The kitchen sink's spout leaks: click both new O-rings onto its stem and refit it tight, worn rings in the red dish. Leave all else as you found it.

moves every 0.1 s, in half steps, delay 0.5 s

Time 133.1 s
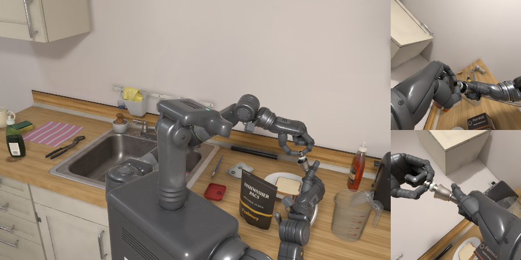C526 R591654496488491599589455506000t565596578i523543557m506543552r488541547l472539550e556720391 L585631486547587486418549529004t517468609i519442610m506455563r490457556l478458551e488648530

Lt500497497i500505495m500501504r500501503l501501503
Lt501497497m500501504r500501504l501501503
hold
Lt501492495i501504498m500500503r500501502l501501502
Lt500493496
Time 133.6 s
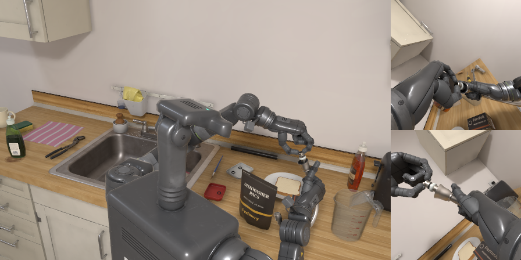C526 R592654496488491599589455507000t565596578i523543557m506543552r488541547l472539550e556720390 L585630486546588486417548529002t517465608i518443610m506455563r490457557l478458551e488647530

Li500502500m500500501l501500500
Lt499501502i499500502m500500505r500501505l500500504
Lt500498502i500501502m500500505
L497498497t500502501i500497501m500501503r500500502
L497498497501500504500t500507500i499491500m500500502r500500501l500500501
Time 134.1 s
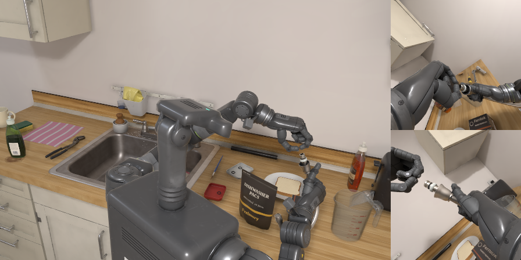C526 R592656496488491599589456507000t564596578i523543557m505543552r488541547l472539550e555720390 L584628487547587486418549529000t518462605i519448606m506456569r490459561l479460555e488646530

L500498497504500513500t500511501i498488500
L503500497507500521500
L504500496511500528500t500504500
L504500496512500530500
L504500496512500533500
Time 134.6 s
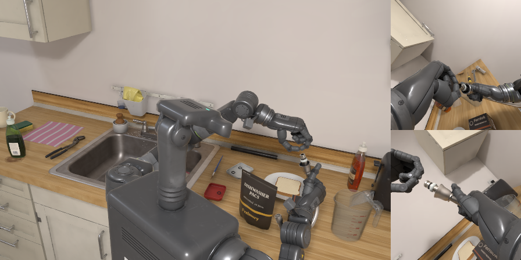C526 R592656496488490599590456507000t564596578i523543557m505543552r488541547l472539550e555720390 L584628487547587486418549529000t518462607i519446608m506457573r490460565l479461559e488646530

L503502497512500533500
L503502497512500533500
L504504496511500531500
L504504496511500531500
L504506496511500528500
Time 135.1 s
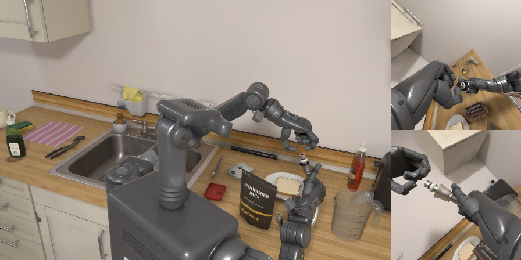C526 R592656496488489599590456506000t564596578i523543557m505543552r488541547l472539550e555720390 L584629487527596493409527532010t518471607i517435608m506457575r490460566l478461560e494637527

L504506496510500521500
L501506496506500511500
R497498500 L499504499
L497502500
hold
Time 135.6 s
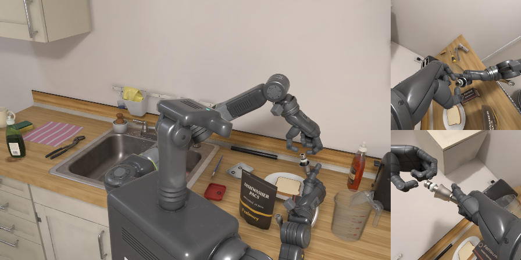C526 R592656496488489599590456506000t564596578i523543557m505543552r488541547l472539550e555720390 L585631487497600503406496534010t518471607i517435608m506457575r490460566l478461560e503625518

hold
hold
hold
hold
hold
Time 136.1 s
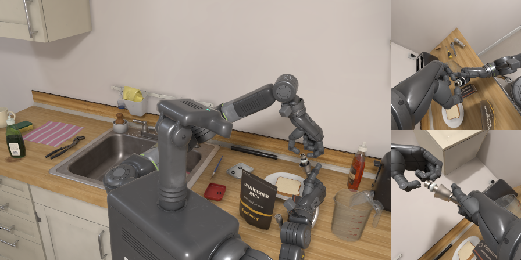C526 R593656496488489599590456506000t564596578i523543557m505543552r488541547l472539550e555720390 L585632486490599507407488533010t518471607i517435608m506457575r490460566l478461560e507622514

L496498501
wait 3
L499502499
L500508500
hold
L499500501
hold
hold
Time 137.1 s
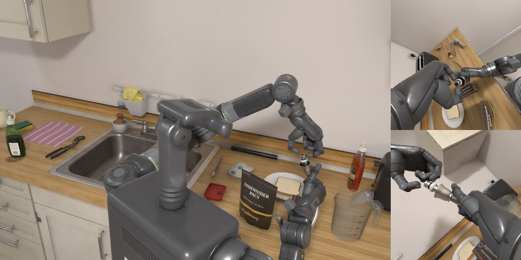C526 R593656496488489599590456506000t564596578i523543557m505543552r488541547l472539550e555720390 L585632487490599507406488533010t518471607i517435608m506457575r490460566l478461560e506622515

hold
Lt500495500i501505500
L499498499
Li501505500
Lt500500499i500501499
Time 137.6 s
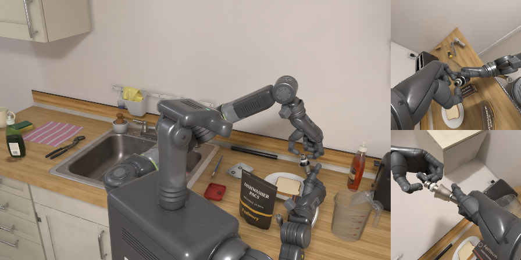C526 R593656496488489599590456506000t564596578i523543557m505543552r488541547l472539550e555720390 L586634487490599506406488533010t518471607i517435608m506457575r490460566l478461560e506623515

Lt500495496i501508496m500500498r500499499l501500499
Lt502484490i503517489m500500497r500500497l501500497
Lt504474483i506525482m500500497r500500497
Lt504471480i506527479m500500497r500500497l500500497
Lt504470478i506528478m500500497r500500497
Lm500500497r500500497l501500498
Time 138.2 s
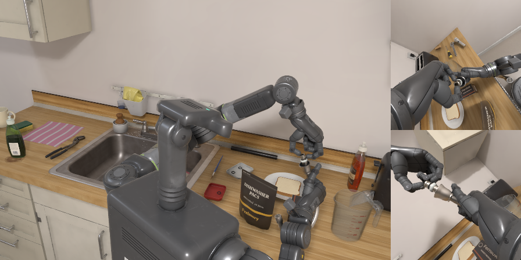C526 R593656496488489599589456506000t564596578i523543557m505543552r488541547l472539550e555720390 L586634487490599506406488533005t518468607i518438609m506457575r490460566l478461560e507623515

Lm500500497r500500497l501499498
Lm500500497r500499497l500499498
hold
Lm500500497r500499498l500500498
hold
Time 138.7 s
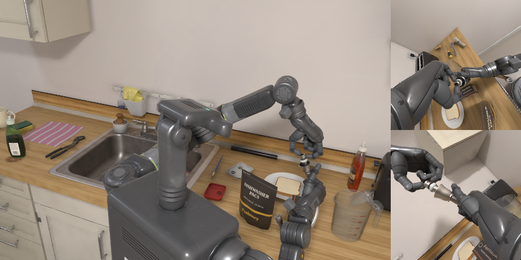C526 R592656496488489599589456506000t564596578i523543557m505543552r488541547l472539550e555720390 L586634487490599506406488533004t518468607i518439608m506457570r490460562l479461556e507623515

hold
Lm500499499r500499499l500499499
hold
hold
Lm500499499r499499499
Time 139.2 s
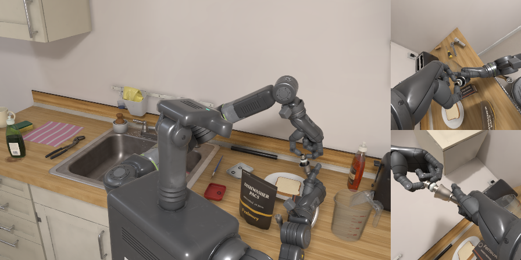C526 R593656496488489599589456506000t564596578i523543557m505543552r488541547l472539550e555720390 L586634487490599506406488533004t518467607i518439608m506457565r490459558l479460552e507623515

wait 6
L494496500499500496500
L494492500496500490500
hold
hold
hold
hold
L494492500499500493500
L493490501497500489500
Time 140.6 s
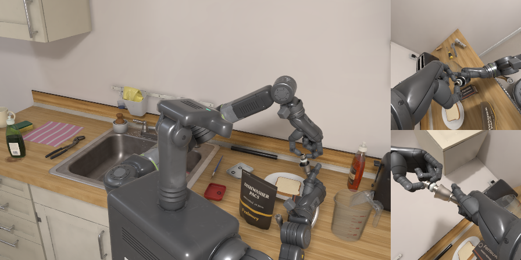C526 R592656496488489599589456506000t564596578i523543557m505543552r488541547l472539550e555720390 L586633487493600505406492533005t517467607i518439609m506455563r490458556l478459551e505624516

L493490501497500491500
hold
Li508530475
hold
hold
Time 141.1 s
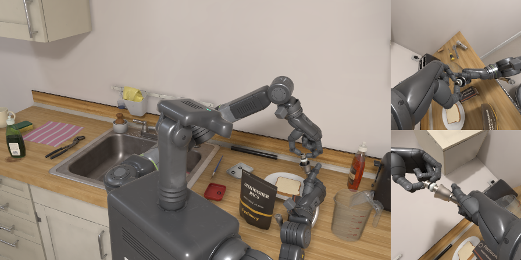C526 R592655496488490599589456506000t564596578i523543557m505543552r488541547l472539550e555720390 L586633487497600504406496533004t517466607i518438609m506455563r490458556l478459551e504625517

L494490500497500494500
L492486500496500490500
L493486501497500491500
hold
hold
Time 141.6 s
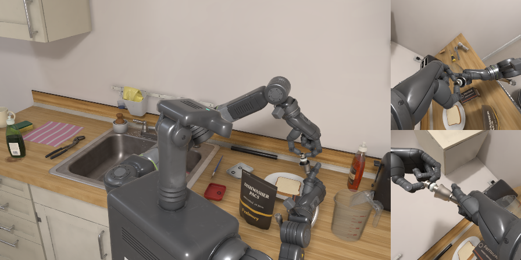C526 R592655496488490599589456507000t564596578i523543557m505543552r488541547l472539550e555720390 L585633487499600503406498534004t517466607i518438610m506455563r490458556l478459551e503626518

L497490497
hold
L496486499500500503500
L494484500501500504500
L494484500501500504500
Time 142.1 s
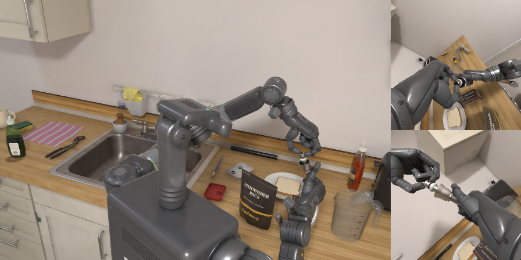C526 R592655496488490599589456507000t564596578i523543557m506543552r488541547l472539550e556720390 L585632487504600501406503534004t517465607i517438610m506455563r490458556l478459551e502628520

hold
hold
L493484499503500503500
L493480499503500506500
Li508530473
hold
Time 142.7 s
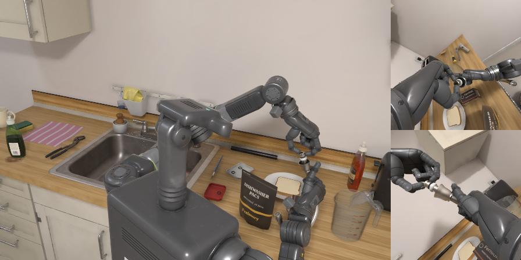C526 R592655496488491599589455507000t564596578i523543557m506543552r488541547l472539550e556720390 L585632487501600502406500534004t517465607i517438610m506455563r490458556l478459551e502627519

hold
L493480501501500501500
L493478501503500503500
hold
L493480499500500500500
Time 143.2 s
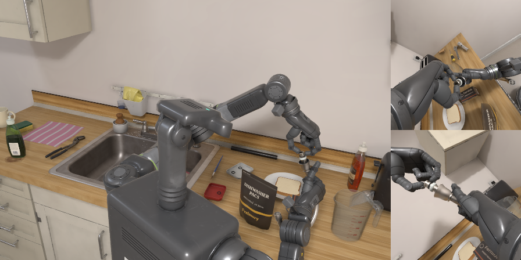C526 R592654496488491599589455507000t564596578i523543557m506543552r488541547l472539550e556720390 L585631487498600503406497534004t517465608i517437610m506455563r490458556l478459551e503625518

hold
hold
L493478501
L492476500
hold
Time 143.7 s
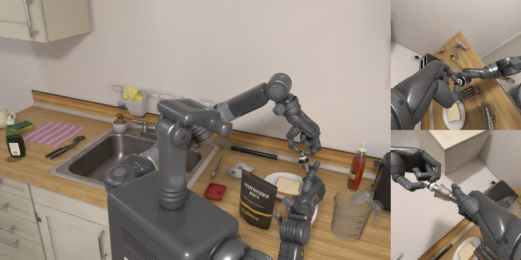C526 R592654496488491599589455507000t564596578i523543557m506543552r488542547l472539550e556720390 L584631487496600504406495533003t517464608i517437610m506455563r490458556l478459551e504624517

hold
L494478500
hold
L494478500501502499500
L493478499504510499500
